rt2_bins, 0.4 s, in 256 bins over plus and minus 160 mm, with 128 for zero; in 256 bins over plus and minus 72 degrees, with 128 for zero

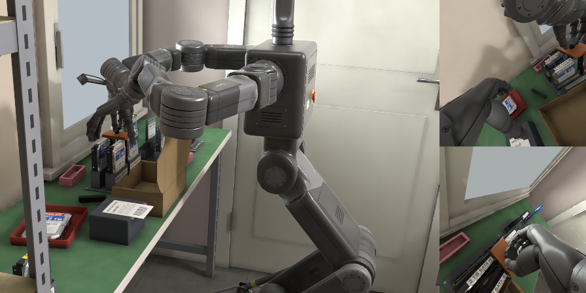R 519 68 946, 0 1 -100, 37 -93 -1, 26, tips 15 27 124, 21 67 125, 4 68 124, -13 64 122, -27 66 110. L 401 299 992, 0 0 -100, -100 -7 0, 92, tips 15 7 124, 21 -100 125, 4 -101 125, -13 -101 121, -27 -97 106. Base. Camera -247 1502 1452, 26 -91 -33, -96 -29 5

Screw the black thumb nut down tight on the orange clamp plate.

0 129 123 129 128 128 128 176 127 113 132 129 136 130 127 133 129 128 130 128 128 130 128 128 128 128 128 128 128 10 128 128 128 128 128 128 128 128 128 128 128 128 128 128 128 128 128 128
